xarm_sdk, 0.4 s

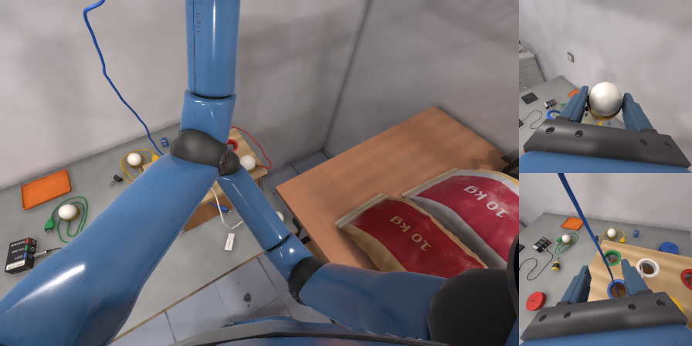R 581 165 1129, 51 64 -57, 78 -63 0, 56. L 643 155 1595, 53 77 -34, 83 -56 1, 61. Base. Head -8 55. Camera 102 -10 1733, 57 -8 -82, -14 -99 0
right.set_servo_cartesian([581.4, 165.0, 1129.2, 179.7, -55.0, 51.5])
right.set_gripper_position(503)
left.set_servo_cartesian([642.7, 155.4, 1594.8, 178.9, -69.9, 56.7])
left.set_gripper_position(553)
base.move(0.0, 0.0, 0.0)
head.move(-7.9, 54.9)

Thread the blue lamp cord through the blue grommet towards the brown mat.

right.set_servo_cartesian([605.6, 199.0, 1129.6, 180.0, -54.9, 51.6])
right.set_gripper_position(13)
left.set_servo_cartesian([642.4, 155.9, 1595.6, 179.0, -70.0, 56.7])
left.set_gripper_position(463)
base.move(0.1, 0.1, 0.0)
